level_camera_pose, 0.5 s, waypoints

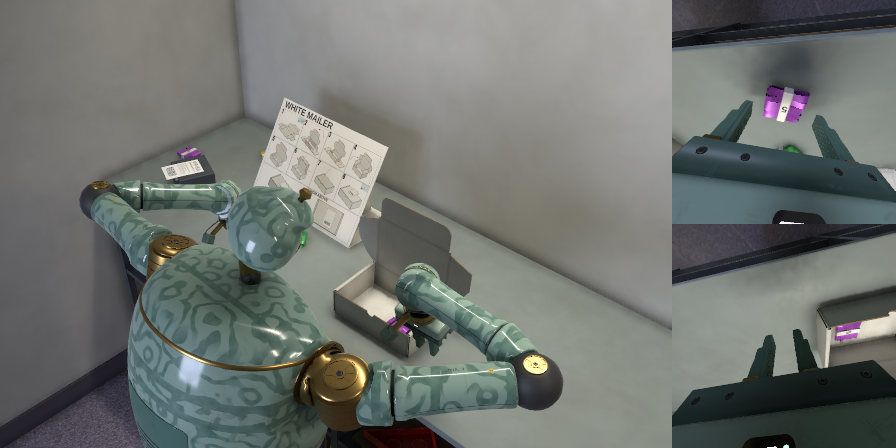R 188 1104 1050, 17 97 19, -74 0 67, 26. L -234 1191 1469, 24 96 12, -48 0 88, 84. Base. Camera 2053, 0 60 80, 100 1 0
R547776513517597519426500567026 L441798617524596512452500588084 B500500500

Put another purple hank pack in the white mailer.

R547776512 L442804618524596513452500588044
